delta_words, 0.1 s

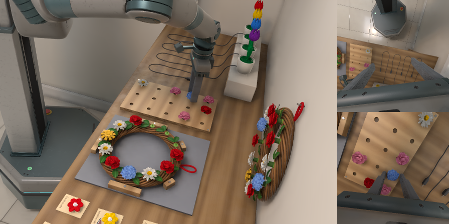R 177 703 932, 0 100 -1, -8 1 100, 50. L 3 415 1187, 0 100 0, -8 0 100, 128. Camera 728, 8 65 76, 99 -12 0

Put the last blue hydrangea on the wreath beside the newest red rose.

R down 3 near 1 tipaway 0 L right 0
